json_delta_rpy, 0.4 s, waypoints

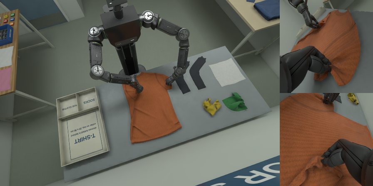R 449 -18 36, -21 -27 -94, 58 74 -34, 0, tips 12 31 105, 18 41 105, 4 42 106, -11 38 102, -23 39 92. L 470 285 14, 0 0 -100, -14 99 0, 0, tips 12 -31 105, 18 -43 106, 3 -42 105, -11 -39 102, -23 -40 92. Base. Camera 925 -74 1187, -35 5 -93, 31 95 -7

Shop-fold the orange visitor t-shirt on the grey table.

{"right": {"position": {"x": -2.0, "y": 20.3, "z": -4.8}, "thumb": {"thumb_x": 7.9, "thumb_y": 44.2, "thumb_z": -30.3}, "index": {"index_x": -3.9, "index_y": -25.5, "index_z": -15.8}, "middle": {"middle_x": 0.1, "middle_y": -13.4, "middle_z": -8.0}, "ring": {"ring_x": 0.0, "ring_y": -0.1, "ring_z": 0.0}, "little": {"little_x": 0.1, "little_y": 0.0, "little_z": 0.0}}, "left": {"position": {"x": -0.5, "y": -0.6, "z": -1.3}, "rotation": {"roll": 0.0, "pitch": 0.1, "yaw": 0.0}, "thumb": {"thumb_x": 8.4, "thumb_y": -43.3, "thumb_z": -29.8}, "index": {"index_x": -3.3, "index_y": 25.1, "index_z": -14.1}, "middle": {"middle_x": 1.4, "middle_y": 12.7, "middle_z": -7.2}, "ring": {"ring_x": 0.0, "ring_y": -0.2, "ring_z": 0.0}, "little": {"little_x": 0.1, "little_y": -0.4, "little_z": 0.0}}, "base": {"forward": 0.1, "left": -0.4, "turn_left": 0.0}}
